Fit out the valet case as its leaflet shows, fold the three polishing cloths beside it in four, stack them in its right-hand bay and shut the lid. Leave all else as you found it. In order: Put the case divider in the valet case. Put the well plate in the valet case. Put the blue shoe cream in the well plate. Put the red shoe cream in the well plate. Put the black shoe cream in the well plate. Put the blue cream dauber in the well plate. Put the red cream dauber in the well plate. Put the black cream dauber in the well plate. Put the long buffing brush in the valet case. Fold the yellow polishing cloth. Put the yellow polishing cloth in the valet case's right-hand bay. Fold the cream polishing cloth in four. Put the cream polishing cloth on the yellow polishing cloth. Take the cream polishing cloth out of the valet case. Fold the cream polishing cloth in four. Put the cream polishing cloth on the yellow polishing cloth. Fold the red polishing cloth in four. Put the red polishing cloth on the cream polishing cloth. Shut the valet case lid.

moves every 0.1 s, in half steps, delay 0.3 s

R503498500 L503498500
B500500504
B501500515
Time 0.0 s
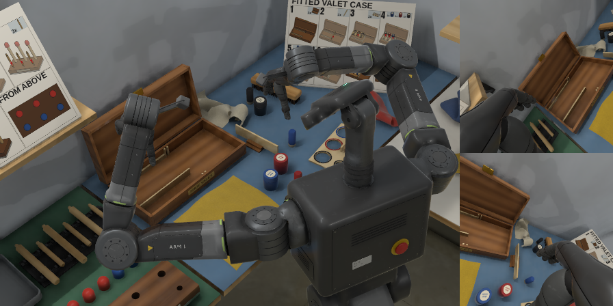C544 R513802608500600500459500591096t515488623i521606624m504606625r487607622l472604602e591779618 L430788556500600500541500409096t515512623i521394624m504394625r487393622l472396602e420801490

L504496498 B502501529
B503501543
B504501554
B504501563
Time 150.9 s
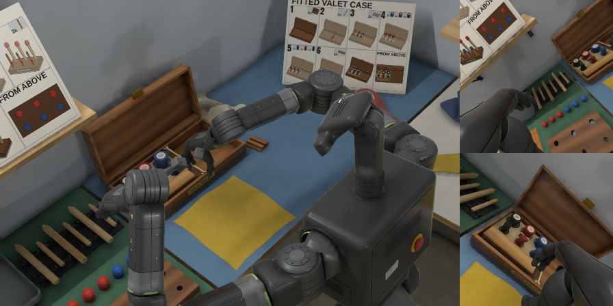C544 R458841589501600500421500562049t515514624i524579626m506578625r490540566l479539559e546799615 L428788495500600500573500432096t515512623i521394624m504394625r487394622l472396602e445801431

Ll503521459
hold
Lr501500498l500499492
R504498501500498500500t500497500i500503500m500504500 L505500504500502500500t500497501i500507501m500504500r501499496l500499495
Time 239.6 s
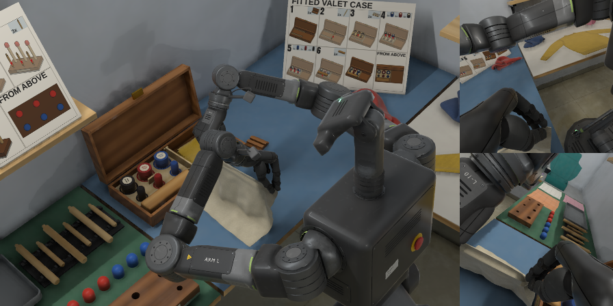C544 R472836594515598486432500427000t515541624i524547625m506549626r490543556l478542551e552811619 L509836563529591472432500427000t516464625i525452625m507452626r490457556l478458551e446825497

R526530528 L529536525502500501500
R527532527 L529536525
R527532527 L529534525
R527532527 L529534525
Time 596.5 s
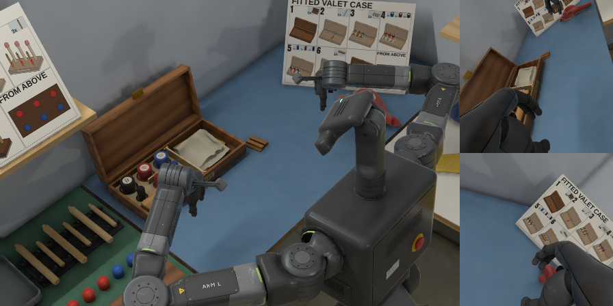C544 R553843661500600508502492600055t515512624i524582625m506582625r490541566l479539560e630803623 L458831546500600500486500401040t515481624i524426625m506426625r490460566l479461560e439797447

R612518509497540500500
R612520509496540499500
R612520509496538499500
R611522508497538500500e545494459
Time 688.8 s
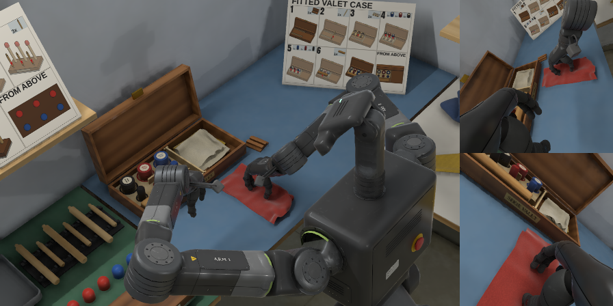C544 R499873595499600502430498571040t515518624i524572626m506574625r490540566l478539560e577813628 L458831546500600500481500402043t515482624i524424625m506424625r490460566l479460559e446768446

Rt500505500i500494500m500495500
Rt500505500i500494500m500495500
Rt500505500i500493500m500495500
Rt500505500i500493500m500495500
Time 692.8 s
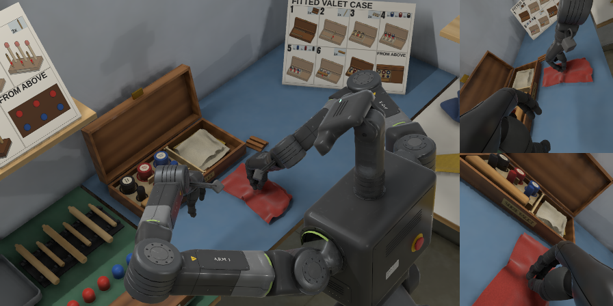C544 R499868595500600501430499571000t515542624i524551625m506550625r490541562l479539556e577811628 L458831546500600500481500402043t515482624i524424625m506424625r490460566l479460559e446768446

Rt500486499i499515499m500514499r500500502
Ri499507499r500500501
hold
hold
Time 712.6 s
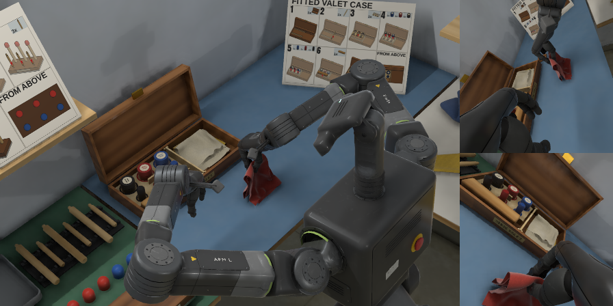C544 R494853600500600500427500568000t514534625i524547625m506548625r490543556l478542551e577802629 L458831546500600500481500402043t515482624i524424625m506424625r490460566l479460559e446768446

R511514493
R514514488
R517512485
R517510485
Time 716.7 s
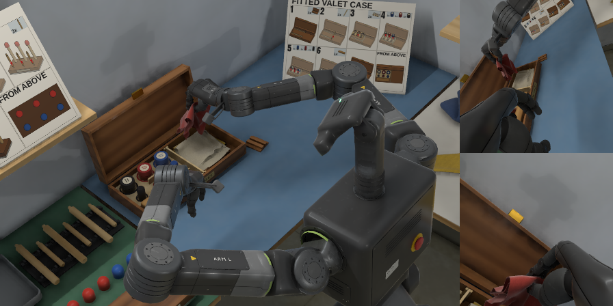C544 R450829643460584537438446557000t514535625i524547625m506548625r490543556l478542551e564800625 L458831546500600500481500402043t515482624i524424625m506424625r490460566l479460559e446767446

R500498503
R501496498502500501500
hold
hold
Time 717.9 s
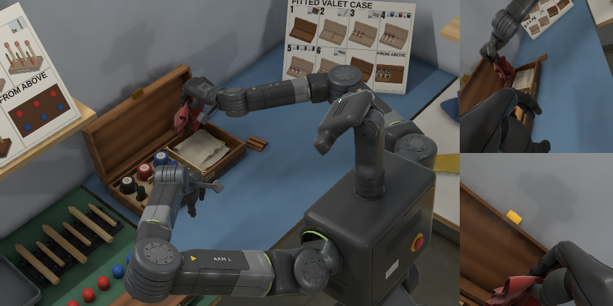C544 R447830646458582540440442555000t514535625i524547625m506548625r490543556l478542551e561802624 L458831546500600500481500402043t515482624i524424625m506424625r490460566l479460559e446767446

R511496493498496499500
R521494486497490495500
R532492479496484492500
R541490471495480491500
R550490463493474487500e555472518
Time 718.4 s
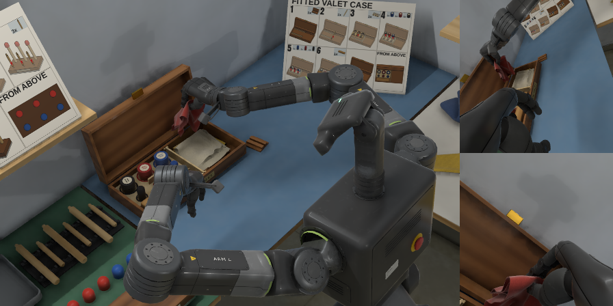C544 R448830645458582538438443555000t514535625i524547625m506548625r490543556l478542551e562802624 L458831546500600500481500402043t515482624i524424625m506424625r490460566l479460559e446767446

R557488456490468484500e563464517
R561488454491466483500e566462513
R561488454491466483500
R561490454491466483500
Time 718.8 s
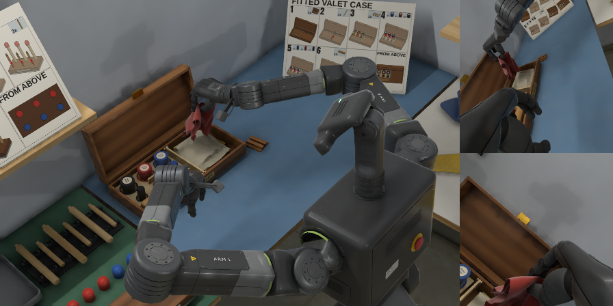C544 R456828639460587528426451546000t514535625i524547625m506548625r490543556l478542551e571798627 L458831546500600500481500402043t515482624i524424625m506424625r490460566l479460559e446768446

R559490457491466483500
R555494462494464482500
R550498466497464485500
R548502469498464486500
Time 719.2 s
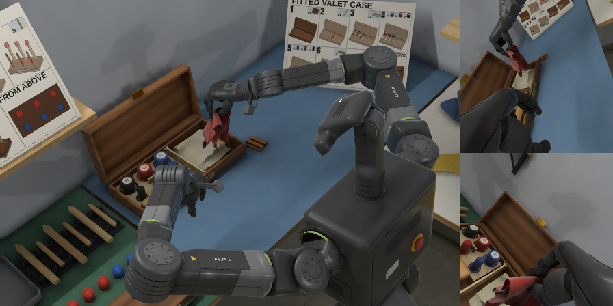C544 R469827629466593514411463528000t514535625i524547625m506548625r490543556l478542551e584792630 L458831546500600500481500402043t515482624i524424625m506424625r490460566l479460559e446768446

R545504475500464487500
R543506478501462488500
R543508478503462487500
R544508476503462487500
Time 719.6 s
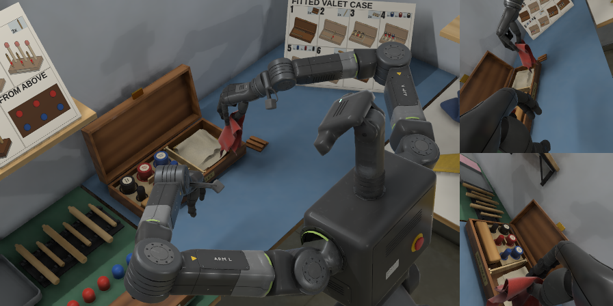C544 R480827621474596504404473505000t514535625i524547625m506548625r490543556l478542551e593789630 L458831546500600500481500402043t515482624i524424625m506424625r490460566l479460559e446768446

R544506476503462487500
R543508478500464487500e510506500
R543506478501464488500e503502500
R544506476503462487500e503502500
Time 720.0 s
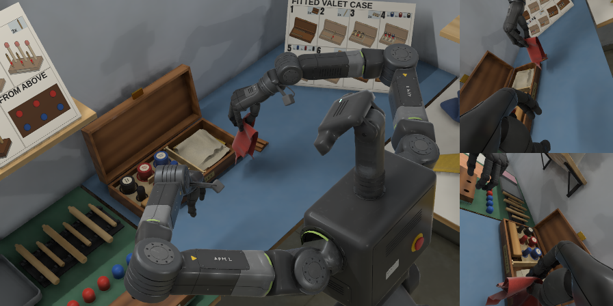C544 R489829617482598500404482478000t515535625i524547625m506548625r490543556l478542551e597791630 L458831546500600500481500402043t515482624i524424625m506424625r490460566l479460559e446768446

R543508475503462487500
R541514474501464488500
R538522474503464490500
R533526475503468492500
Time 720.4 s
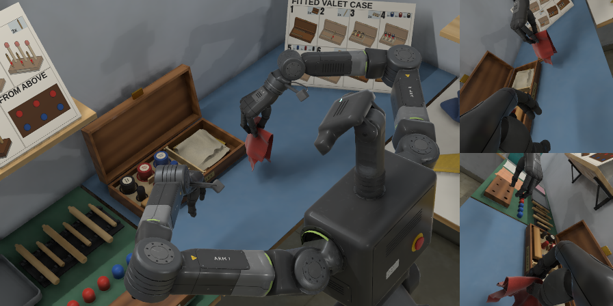C544 R498831612491600498412491453000t515535625i524547625m506548625r490543556l478542551e600792630 L458831546500600500481500402043t515482624i524424625m506424625r490460566l479460559e446767446

R526528477502472494500
R520526480502480494500
R514520486502486497500
R507514491501492498500
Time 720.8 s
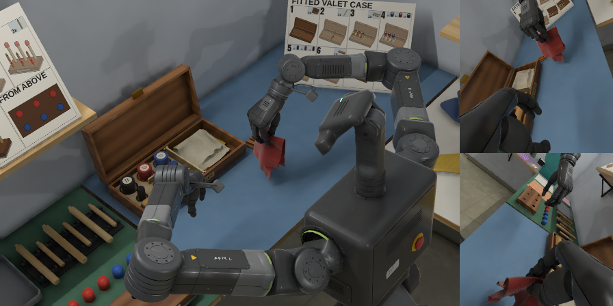C544 R506836607497600499426497433000t515535625i524547625m506547625r490543556l478542551e600794630 L458831546500600500481500402043t515482624i524424625m506424625r490460566l479460559e446767447

R501512493
R496514492
R493518489
R490522490e489502501
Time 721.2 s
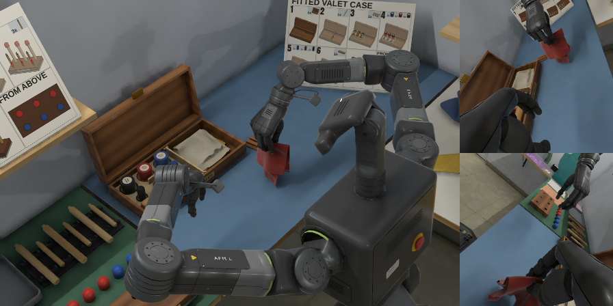C544 R508840604500600500432500427000t515535625i524547625m506547625r490543556l478542551e599796631 L458831546500600500481500402043t515482624i524424625m506424625r490460566l479460559e446767447

R488524486
R486524482
R485524480
R483524479
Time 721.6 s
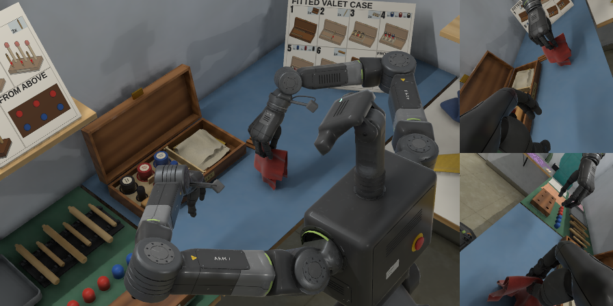C544 R506845603500600500432500427000t515535625i524547625m506547625r490543556l478542551e597797631 L458831546500600500481500402043t515482624i524424625m506424625r490460566l479460559e446767447

R483522479
R483522479
R485524480
R486524482
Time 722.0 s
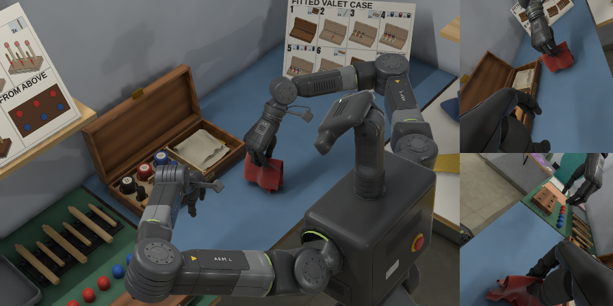C544 R502850599500600500432500427000t515535625i524547625m506547625r490543556l478542551e593799631 L458831546500600500481500402043t515482624i524424625m506424625r490460566l479460559e446768446

R487526484
R488528486
R488528486e481506498
R488528486
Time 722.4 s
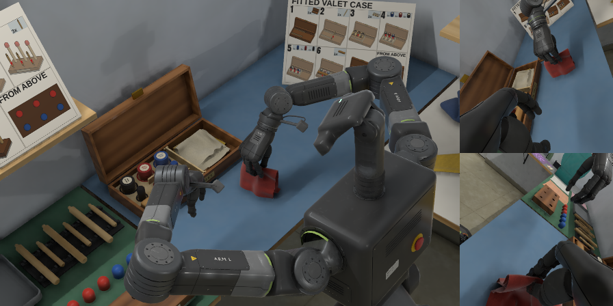C544 R499856595500600500432500427000t515535625i524547625m506547625r490543556l478542551e589801631 L458831546500600500481500402043t515482624i524424625m506424625r490460566l479460559e446768446

R488526483
R486528482
R485526483
R488522483
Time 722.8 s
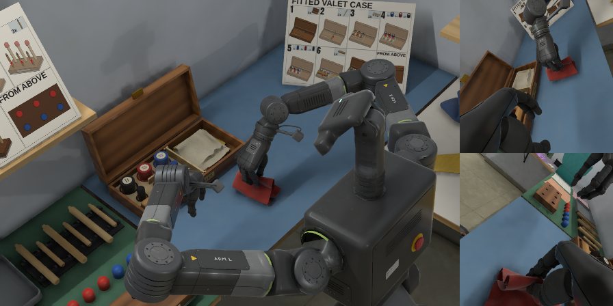C544 R496862592500600500432500427000t515535625i524547625m506547625r490543556l478542551e585803630 L458831546500600500481500402043t515482624i524424625m506424625r490460566l479460559e446768446

R493518487
R495512491
R495508493
R498504496
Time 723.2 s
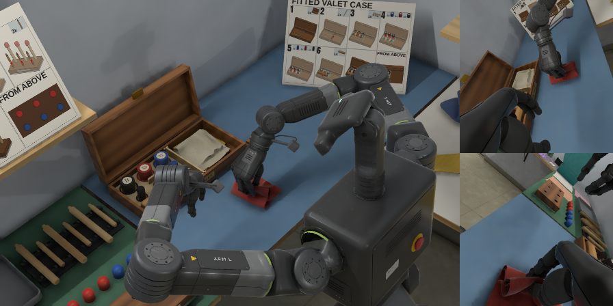C544 R493868588500600500432500427000t515535625i524547625m506547625r490543556l478542551e581806630 L458831546500600500481500402043t515482624i524424625m506424625r490460566l479460559e446768446

hold
hold
hold
R500498497
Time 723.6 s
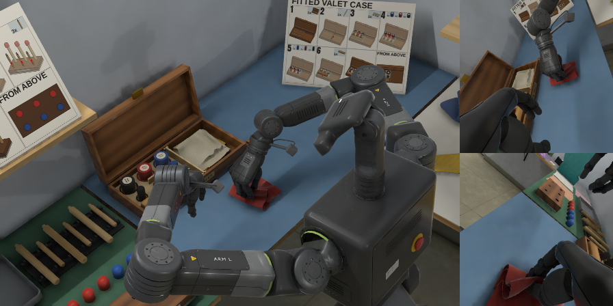C544 R492869587500600500432500427000t515535625i524547625m506547625r490543556l478542551e579807629 L458831546500600500481500402043t515482624i524424625m506424625r490460566l479460559e446768446

R497498495t503526490i497492496m499493495r499500501l500500501
R493498492t501507496i501508501m500509499r500499504l500499503
R491496488t500489500i500522502m500518501r500497509l501498507
R488496486t500482500i499525501m499521501r500498505l501498504
R488496486t500481501i498520499m500520501
R488496486t500491500i499509499m500511500r500500502l500500502
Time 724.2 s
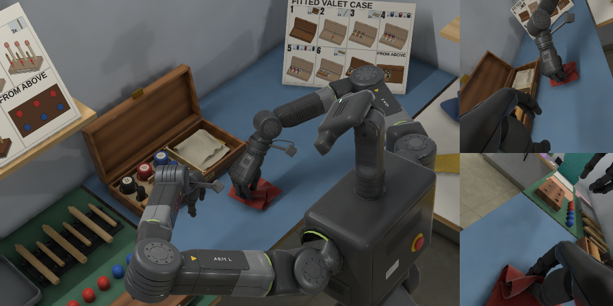C544 R491869586500600500432500427000t515536624i525549625m507550624r490543557l478541552e578807629 L458831546500600500481500402043t515482624i524424625m506424625r490460566l479460559e446768446

R490496484t500498500m500504500l500500502e482492496
R490496484
R490496487r500500502l500500502
R492496491
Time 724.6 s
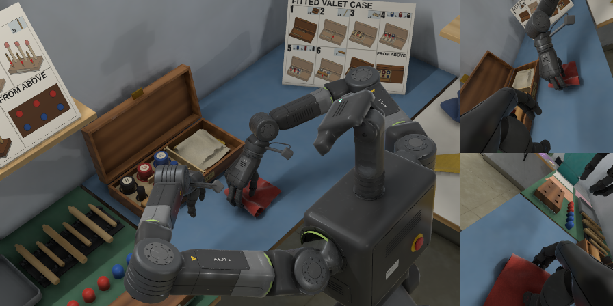C544 R488869584500600500432500427040t515519624i524574625m506574625r490540563l478539557e575807628 L458831546500600500481500402043t515482624i524424625m506424625r490460566l479460559e446768446

R495496493
R498498496l501500500
hold
hold
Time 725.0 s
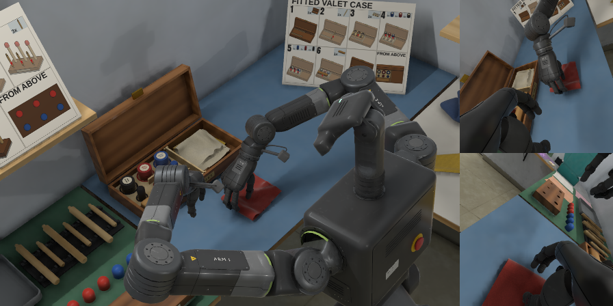C544 R486869581500600500432500427040t515519624i524574625m506574625r490540566l478539559e572806627 L458831546500600500481500402043t515482624i524424625m506424625r490460566l479460559e446768446

hold
R503492500
R503486500501500498500
R503476500504500498500
R503468500504500498500
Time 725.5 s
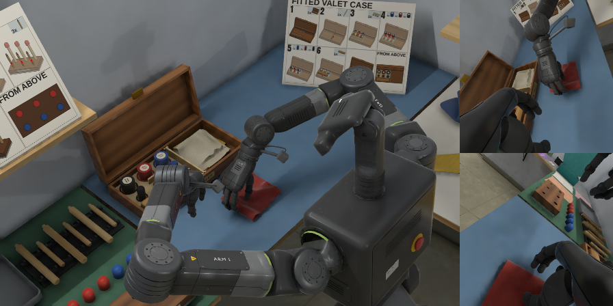C544 R485869580500600500432500427040t515519624i524574625m506574625r490540566l479539559e571806627 L458831546500600500481500402043t515482624i524424625m506424625r490460566l479460559e446768446

R503464502504500498500
R503466502502500497500
R504474501502500497500
R503482500
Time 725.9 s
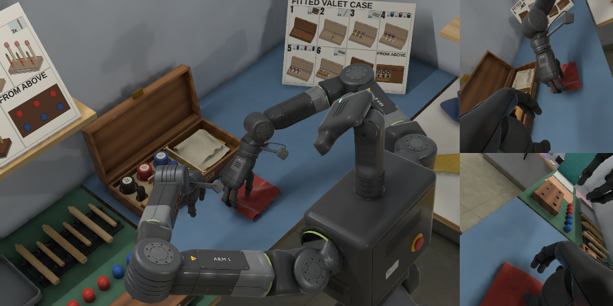C544 R486865581501600502432502427040t515519624i524574625m506574625r490540566l479539559e571804627 L458831546500600500481500402043t515482624i524424625m506424625r490460566l479460559e446768446

R503490500501500498500
R503494500
hold
hold
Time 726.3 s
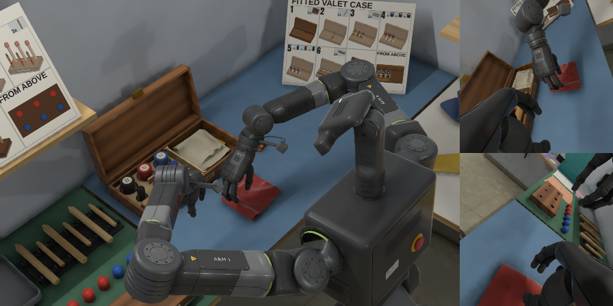C544 R486859581503600504432504427040t515519624i524574625m506574625r490540566l479539559e571800627 L458831546500600500481500402043t515482624i524424625m506424625r490460566l479460559e446768446

R508498509
R515500517501500498500
R522500527502500497500e519492505
R528500535505500497500
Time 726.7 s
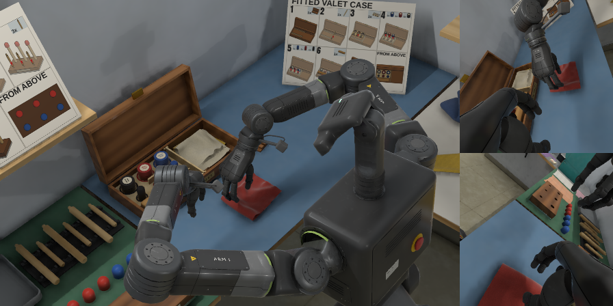C544 R486859581503600504432505427040t515519624i524574625m506574625r490540566l479539559e571800627 L458831546500600500481500402043t515482624i524424625m506424625r490460566l479460559e446768446

R534500544505500497500
R537502547505500494500
R539502551505500494500
R539502551507500495500
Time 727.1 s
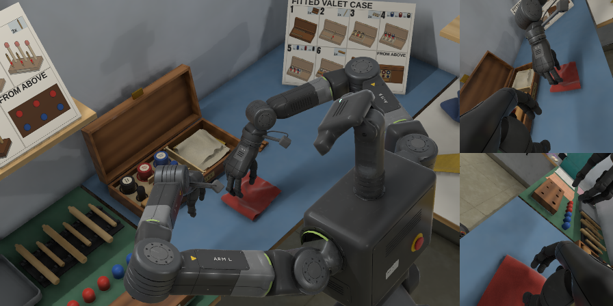C544 R490859587505600506432508427040t515519624i524574625m506574625r490540566l479539559e575799628 L458831546500600500481500402043t515482624i524424625m506424625r490460566l479460559e446767446

R537502550507500495500e532494505
R535504546507500495500e530494503
R532516540e526502503
R528530532
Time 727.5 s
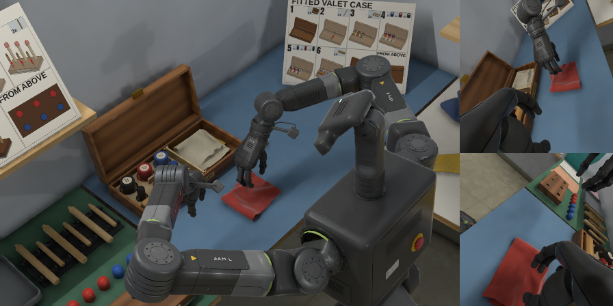C544 R498860597509599510432513427040t515519624i524574625m506574625r490540566l479539559e582799630 L458831546500600500481500402043t515482624i524424625m506424625r490460566l479460559e446767446

R521542522501500498500
R514544514
R508536506
R504524501
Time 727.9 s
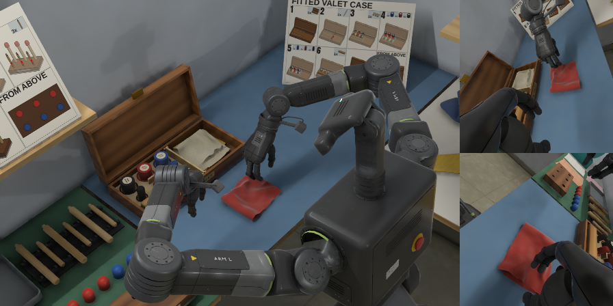C544 R504864606511599512433516428040t515519624i524574625m506574625r490540566l479539559e588800631 L458831546500600500481500402043t515482624i524424625m506424625r490460566l479460559e446767446

R501512498
hold
hold
R505500504
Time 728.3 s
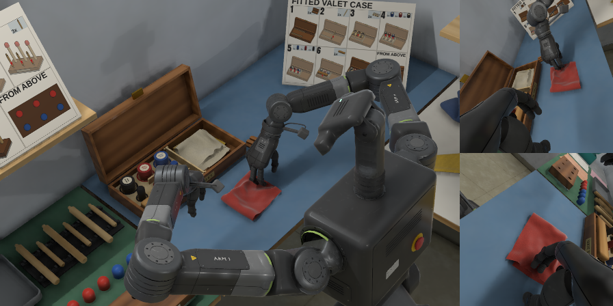C544 R506871608511599513433517428040t515519624i524574625m506574625r490540566l479539559e590803631 L458831546500600500481500402043t515482624i524424625m506424625r490460566l479460559e446767446

R510500510
R516500515
R522500520
R526500525
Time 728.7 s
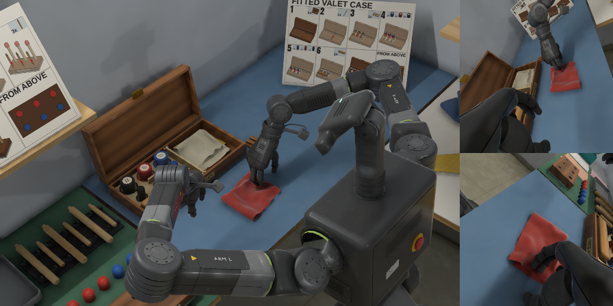C544 R506872608511599513433517428040t515519624i524574625m506574625r490540566l479539559e590804631 L458831546500600500481500402043t515482624i524424625m506424625r490460566l479460559e446767446

R527500527
R527500527m501501501e523494500
R527500527
R529500528
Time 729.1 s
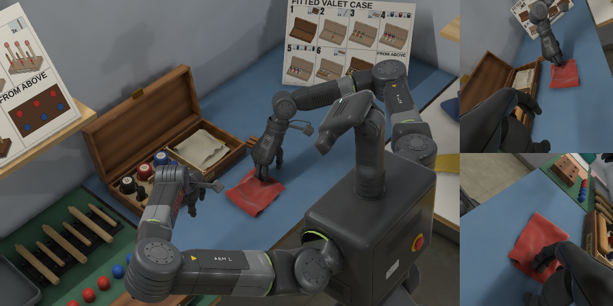C544 R510872613511599513433517428040t515519624i524574625m506574625r490540566l479539559e594804631 L458831546500600500481500402043t515482624i524424625m506424625r490460566l479460559e446767446

R529500528
R529500528
R527500527m499500500
R526500525
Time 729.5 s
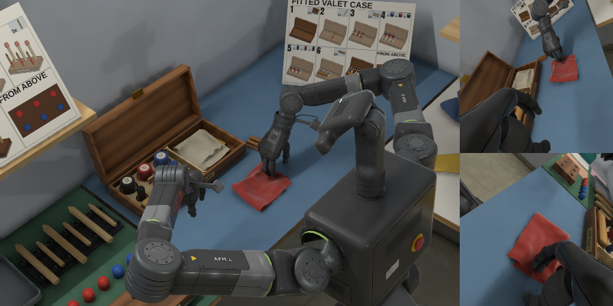C544 R516872618511599513433517428040t515519624i524574625m507575626r490540566l479539559e599804631 L458831546500600500481500402043t515482624i524424625m506424625r490460566l479460559e446767446

R523500523
R519500518
R514500511i499500501
R508500506
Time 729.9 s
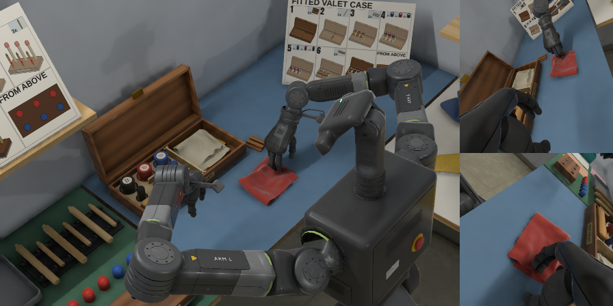C544 R521872624511599513433517428040t515519624i524574625m506574625r490540566l479539559e604804630 L458831546500600500481500402043t515482624i524424625m506424625r490460566l479460559e446768447

R506500502
hold
hold
Ri501500500
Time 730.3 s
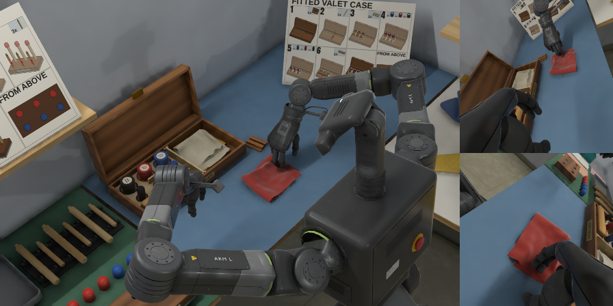C544 R523872626511599513433517428040t515519624i523574626m506574626r490540566l479539559e606804630 L458831546500600500481500402043t515482624i524424625m506424625r490460566l479460559e446767447

R501498498500500500500t500495500i501506499m500505500
R501494498499500502500i501507499
R500486497498500503500i501507499
R497480495495500503500i500502500
R492478491493500505500i500499500
R488484486492500507500
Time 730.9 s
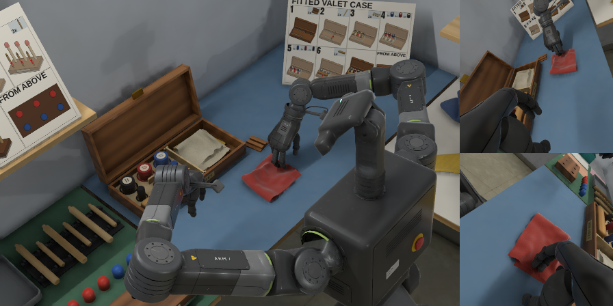C544 R523872626511599512433516428048t515516624i524579625m506578626r490540566l479539559e606804630 L458831546500600500481500402043t515482624i524424625m506424625r490460566l479460559e446768447

R484490482494500508500
R480494480494500508500e492498501
R480496477492500507500
R480496477492500507500
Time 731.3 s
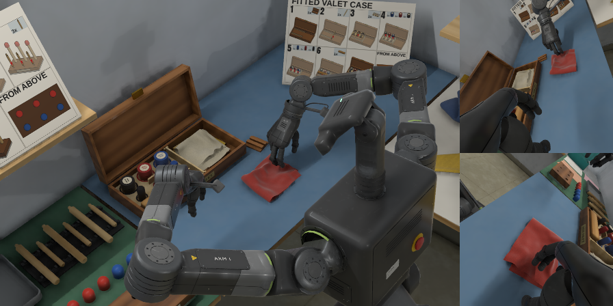C544 R521868624507599508432510427051t515514624i524580625m506579626r490540566l479539559e607804630 L458831546500600500481500402043t515482624i524424625m506424625r490460566l479460559e446767446

R485502480492500507500
R488508486495500506500
R492518491
R496522492
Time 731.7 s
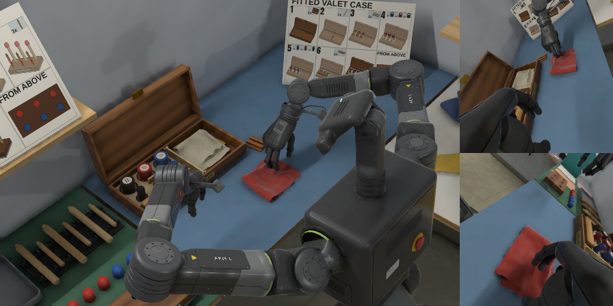C544 R517868620502600503432503427050t515514624i524580625m506579626r490540566l479539559e605804630 L458831546500600500481500402043t515482624i524424625m506424625r490460566l479460559e446767446

R498520496
R500516497
R501508498
R501504498
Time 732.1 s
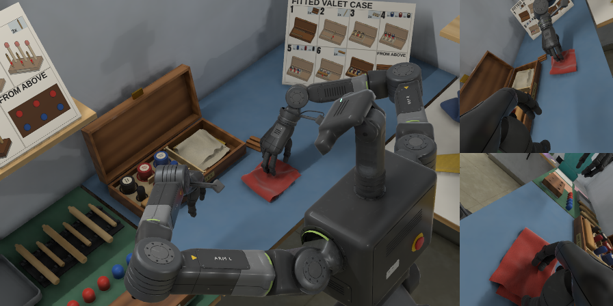C544 R515871618500600500432500427050t515514624i524580625m506579626r490540566l479539559e604807630 L458831546500600500481500402043t515482624i524424625m506424625r490460566l479460559e446767446

hold
hold
hold
Rt500505500i500495500m500496500
